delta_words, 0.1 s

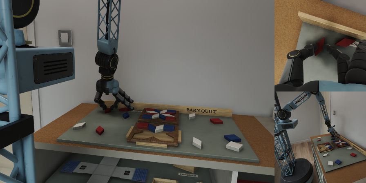R -144 346 1211, -2 91 40, 100 0 6, 17, tips 0 -21 176, 30 122 159, 0 19 178, -30 124 158. Camera 391, 1 21 98, 100 -2 0

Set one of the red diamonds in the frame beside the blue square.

R down 1 away 1 close 2t500501500i500503497m500498500r500501499
